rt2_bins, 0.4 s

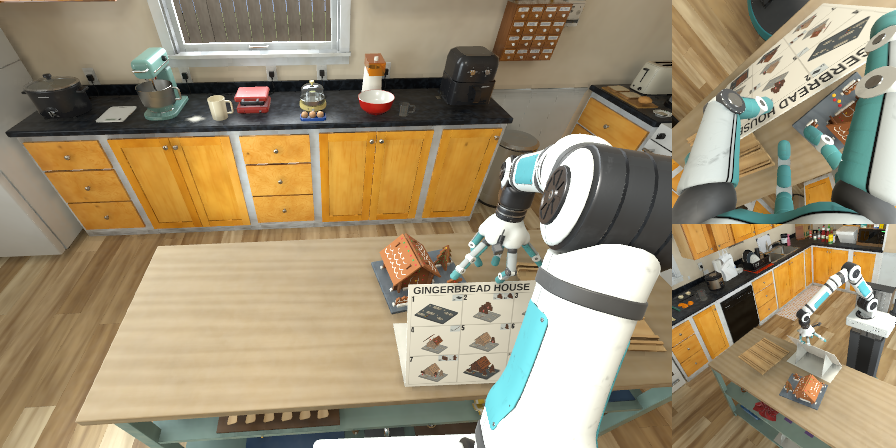R 518 -221 1172, -21 0 -98, 98 2 -21, 54, tips 0 -35 146, 112 -36 130, 20 28 147, -20 28 146, -113 -37 129. Base. Camera 26 183 1795, 73 -2 -68, -3 -100 0

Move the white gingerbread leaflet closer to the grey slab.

0 125 127 146 128 128 127 137 128 119 128 128 128 128 133 135 128 123 135 128 128 128 128 128 128 128
